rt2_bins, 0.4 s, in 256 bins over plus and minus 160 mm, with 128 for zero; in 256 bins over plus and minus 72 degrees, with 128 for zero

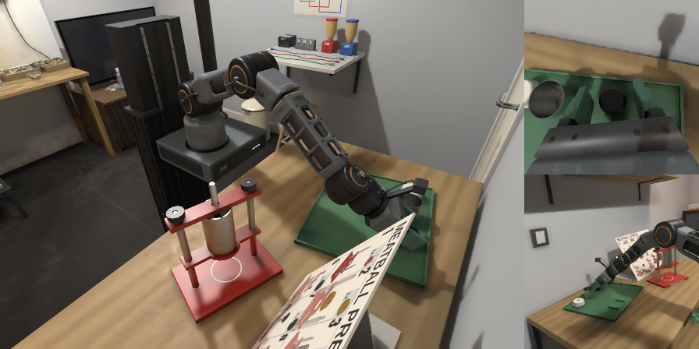R 768 -44 47, 73 35 -58, 44 -90 1, 64. Base. Camera 810 -605 545, -52 62 -58, 78 62 -4

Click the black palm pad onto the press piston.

0 133 131 121 128 128 128 81 128 128 128
